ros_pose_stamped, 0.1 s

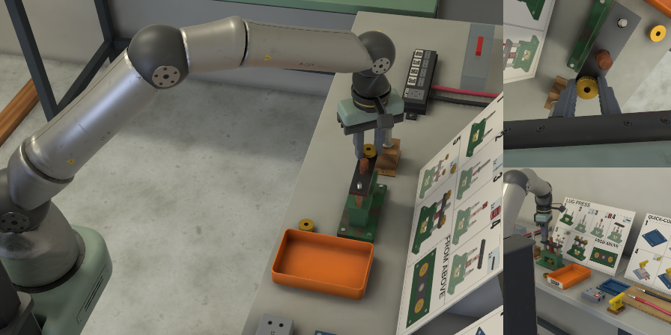R 365 -554 133, 0 0 -100, -53 85 0, 27. Base. Camera -672 -725 1132, 66 26 -70, 29 -95 -8
pose: {position: {x: 0.3654, y: -0.5545, z: 0.1334}, orientation: {x: 0.276, y: -0.961, z: 0.001, w: 0.000}}
gripper: {position: 0.0268}
base: {forward: 0.0000, left: 0.0000, turn_left: 0.000}

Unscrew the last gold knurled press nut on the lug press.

pose: {position: {x: 0.3655, y: -0.5535, z: 0.1334}, orientation: {x: 0.490, y: -0.872, z: 0.001, w: 0.000}}
gripper: {position: 0.0000}
